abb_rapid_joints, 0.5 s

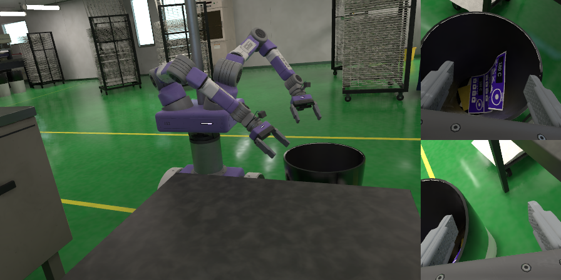R joints -43 89 28 90 24 -34 124, 238 434 613, 24 75 -62, 92 -39 -11, 94. L joints 2 -63 -112 121 14 26 57, -62 516 650, 67 38 -64, 50 -87 0, 94. Torso joints 20. Camera 1396 664 1080, -86 -39 -33, -37 92 -11
T_ROB_R: MoveAbsJ [-43.3,89.5,28.4,89.9,24.5,-33.8,124.1], vmax, fine, tool0;
T_ROB_R: g_MoveTo 94.0;
T_ROB_L: MoveAbsJ [2.3,-63.0,-111.5,120.8,13.5,26.3,56.9], vmax, fine, tool0;
T_ROB_L: g_MoveTo 94.0;
Set_torso [19.6];

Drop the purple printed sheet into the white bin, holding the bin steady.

Stop;
